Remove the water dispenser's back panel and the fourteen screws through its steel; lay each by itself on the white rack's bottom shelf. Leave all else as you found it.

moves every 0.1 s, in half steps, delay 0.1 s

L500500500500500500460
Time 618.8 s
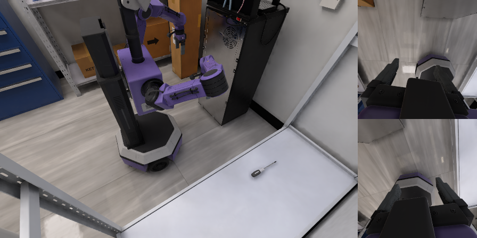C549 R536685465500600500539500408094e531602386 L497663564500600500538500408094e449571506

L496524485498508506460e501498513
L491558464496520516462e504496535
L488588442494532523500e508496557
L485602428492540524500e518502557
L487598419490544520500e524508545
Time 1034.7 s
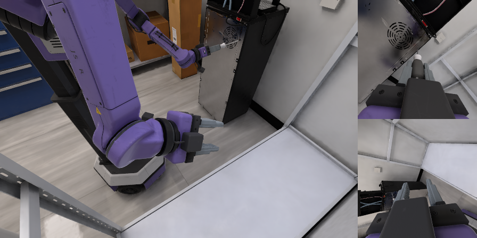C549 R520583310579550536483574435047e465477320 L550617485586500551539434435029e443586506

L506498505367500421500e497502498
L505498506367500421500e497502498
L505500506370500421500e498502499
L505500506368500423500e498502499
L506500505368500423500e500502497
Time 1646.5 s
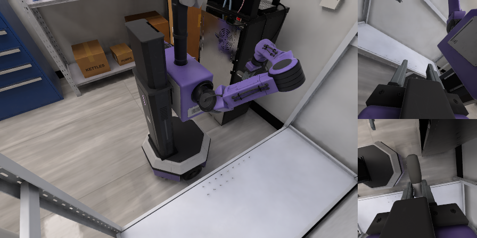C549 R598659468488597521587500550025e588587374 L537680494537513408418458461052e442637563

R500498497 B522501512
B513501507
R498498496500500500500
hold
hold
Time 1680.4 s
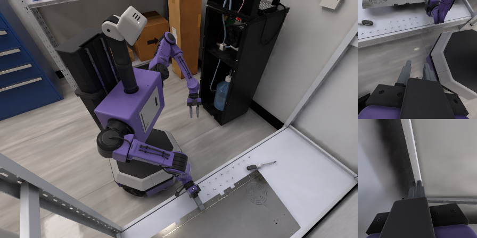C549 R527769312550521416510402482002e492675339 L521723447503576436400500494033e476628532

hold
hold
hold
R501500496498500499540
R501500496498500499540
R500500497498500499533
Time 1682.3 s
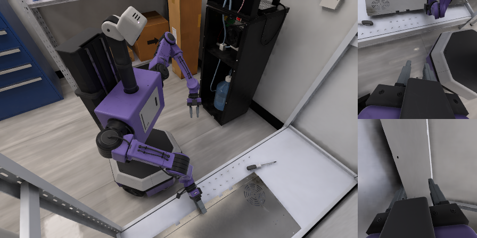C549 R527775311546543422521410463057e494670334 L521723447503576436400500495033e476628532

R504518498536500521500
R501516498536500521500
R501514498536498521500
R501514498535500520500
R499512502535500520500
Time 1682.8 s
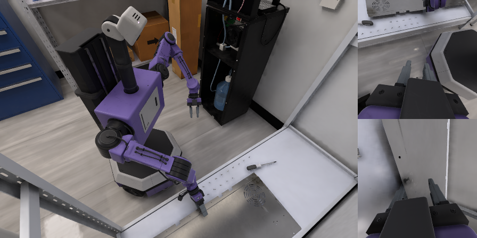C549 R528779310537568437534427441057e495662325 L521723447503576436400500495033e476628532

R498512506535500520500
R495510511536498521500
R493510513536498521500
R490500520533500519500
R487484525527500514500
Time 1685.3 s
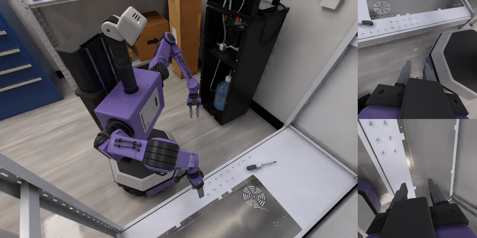C549 R519734325521591464546459421056e484610313 L521723447503576436400500495033e476628532

hold
hold
hold
hold
hold
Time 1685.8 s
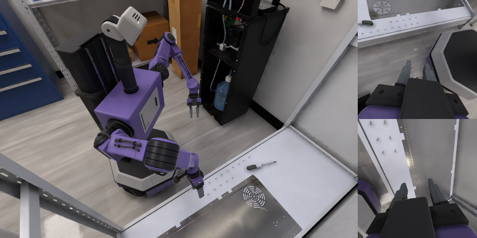C549 R519734325521591464546459421056e484610313 L521723447503576436400500495033e476628532

done
